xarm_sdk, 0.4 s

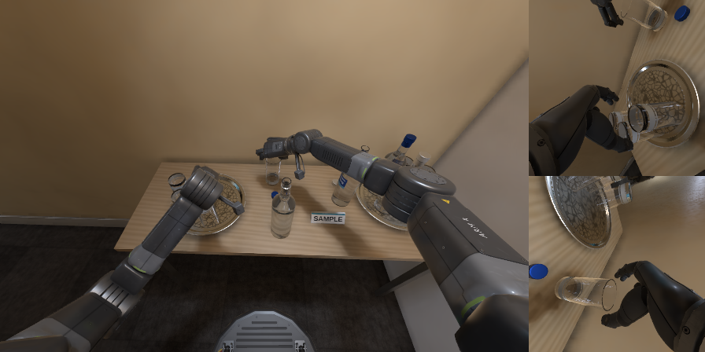R 672 -37 159, 60 -4 -80, 7 100 0, 80, tips 15 0 124, 23 94 126, 6 95 125, -10 40 66, -22 39 59. L 471 205 191, 14 55 -82, -97 24 0, 84, tips 15 3 124, 24 -96 126, 6 -97 126, -10 -40 66, -21 -39 60. Base. Head 0 47. Camera 77 0 698, 67 0 -74, 0 -100 0
right.set_servo_cartesian([672.4, -37.0, 158.8, 180.0, 36.8, 175.8])
right.set_gripper_position(708)
right.move_thumb(14.7, -0.3, 124.1)
right.move_index(23.4, 93.9, 125.9)
right.move_middle(6.4, 95.5, 125.3)
right.move_ring(-10.1, 40.0, 66.0)
right.move_little(-21.7, 38.8, 59.4)
left.set_servo_cartesian([470.7, 205.2, 191.2, -180.0, 34.7, -103.8])
left.set_gripper_position(745)
left.move_thumb(15.2, 2.7, 124.4)
left.move_index(23.7, -96.1, 125.6)
left.move_middle(5.9, -96.8, 125.8)
left.move_ring(-9.8, -40.1, 66.0)
left.move_little(-21.3, -38.8, 59.6)
base.move(0.0, 0.0, 0.0)
head.move(-0.1, 47.0)

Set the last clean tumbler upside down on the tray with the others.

right.set_servo_cartesian([672.9, -36.8, 126.7, 180.0, 36.8, 175.8])
right.set_gripper_position(655)
right.move_thumb(15.2, 0.6, 124.9)
right.move_index(23.3, 92.4, 125.8)
right.move_middle(6.4, 93.2, 125.3)
right.move_ring(-10.0, 40.1, 66.6)
right.move_little(-21.2, 39.3, 59.1)
left.move_thumb(15.1, 2.7, 124.4)
left.move_index(23.8, -96.2, 125.5)
left.move_middle(5.9, -96.5, 125.8)
left.move_ring(-9.8, -40.1, 66.2)
left.move_little(-21.1, -38.8, 59.6)
base.move(0.0, -0.2, 0.0)
head.move(0.0, 47.0)
